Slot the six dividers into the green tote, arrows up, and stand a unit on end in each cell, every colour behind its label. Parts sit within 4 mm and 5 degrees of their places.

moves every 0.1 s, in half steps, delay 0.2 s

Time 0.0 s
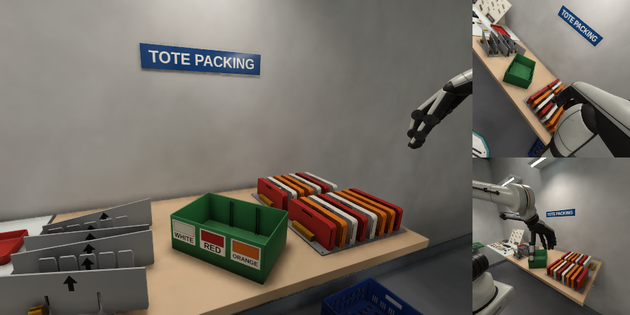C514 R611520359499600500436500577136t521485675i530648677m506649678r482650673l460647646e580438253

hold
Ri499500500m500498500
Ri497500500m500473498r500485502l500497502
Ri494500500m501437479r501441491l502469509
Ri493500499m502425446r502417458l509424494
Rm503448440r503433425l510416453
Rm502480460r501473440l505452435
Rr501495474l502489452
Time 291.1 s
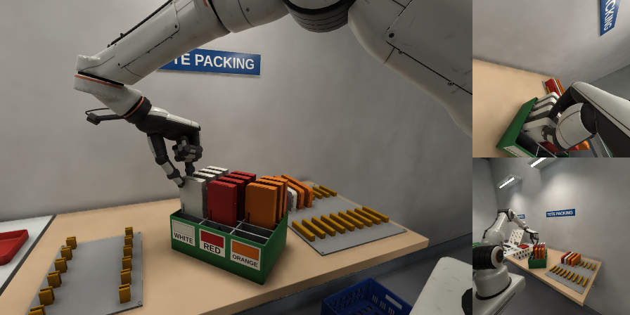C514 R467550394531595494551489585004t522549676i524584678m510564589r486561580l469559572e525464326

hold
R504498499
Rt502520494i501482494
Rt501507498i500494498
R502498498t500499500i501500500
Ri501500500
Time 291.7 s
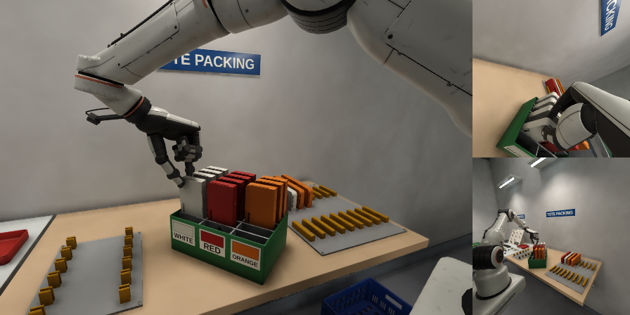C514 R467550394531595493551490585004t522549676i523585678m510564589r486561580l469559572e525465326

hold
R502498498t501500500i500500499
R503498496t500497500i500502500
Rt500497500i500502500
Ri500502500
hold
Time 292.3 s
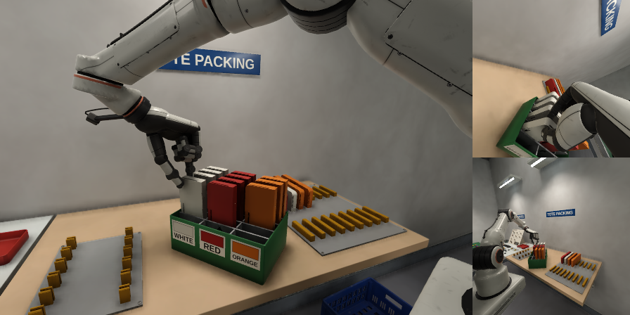C514 R467550394531595493551490585008t522546677i524588678m509564589r486561580l469559572e525465326

hold
Rt500501500i500499500r501500500l499500500
hold
R502490498
R502484500r499500500l501500500
R504484503
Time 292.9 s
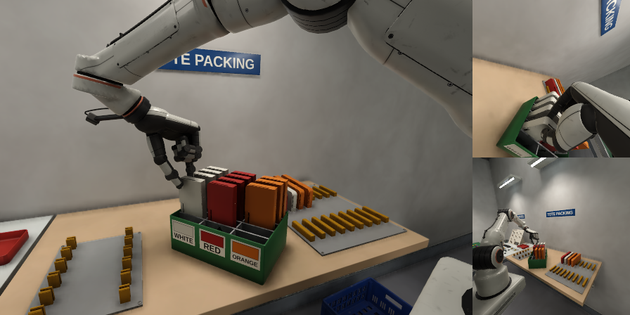C514 R467550394531595493551490585010t522545677i524589678m509564589r487561580l468559572e525465326

R505486505t500499500m500499503r499499502l501500502
R507488505i499500500m500499508l501497507
R507486505i498501500m500498510r500497508l501498504
R506470503m499499510r500498506l501498507
R508454503t499503500i499497500m499500509r500498510l501498508
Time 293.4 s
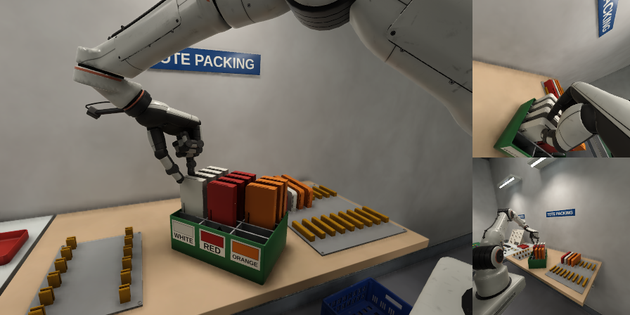C514 R467546395531595493551490585010t522544677i523589678m510562595r486560582l469557576e526464326

R526448513502504502500t500502499i500497499m499501505l501499506
R549452524504508503500t500510497i501489497m500501500r500500502l501500501
R571462538503512505500t500499500i500499500m500500501r500500501l501500501
R586476545503516507500t501507499i501493499m500500499r500501499l500500499
R593486550503516507500t501514496i502487495m500500496r500501496l500500497
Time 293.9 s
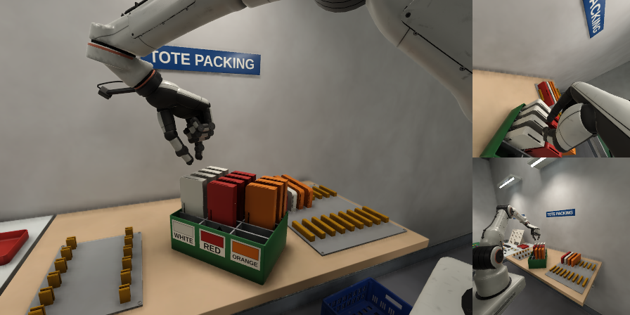C514 R474535399529596493555489583001t522550675i523582676m509562604r486557592l470556584e531458326

R593492550505516505500t499497501i499502501m500500501r500500501l500500501
R593498548505516505500t499496502i499504502m500500502l501500501
R593500548505516505500t499494502i499506502m500500499r500500499l501501499
R593500550505516505500t500497501i499504501m500500501r500500501l500500501
R595502550505518505500
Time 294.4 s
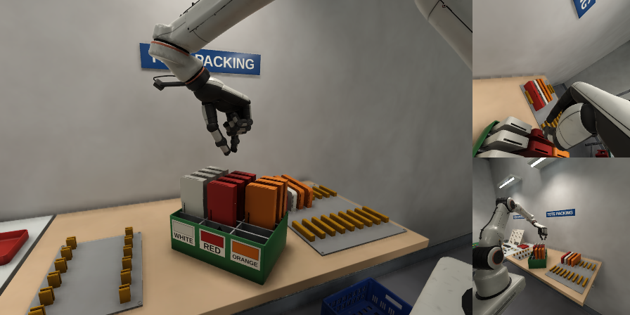C514 R499533413521597493567491573000t521551676i523581677m509562605r486557593l470555584e545448329

R593502548505518507500
R595504550505516505500
R593504550505516505500
R591508550505516505500
R591510548507516505500
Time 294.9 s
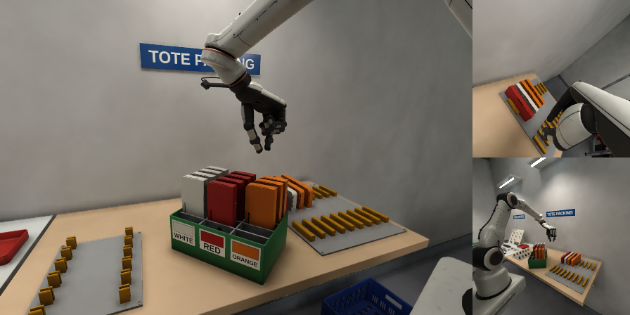C514 R524534427514599494579493561003t521548676i522584678m509562605r486557594l470555585e557444332

R591516548507516505500
R589522547505516505500
R589528547505516505500
R584536544505514505500
R582544540505514505500
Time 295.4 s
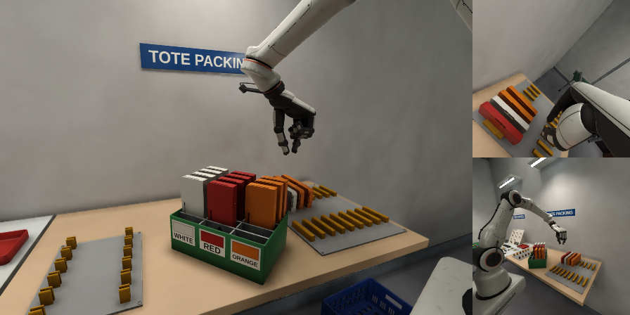C514 R546539439507600496587496549003t521548676i522584678m509562606r486557594l470555585e565443337

R573558537506512503500
R563570533506510503500
R547582524504508503500
R532584515504506501500
R515572507
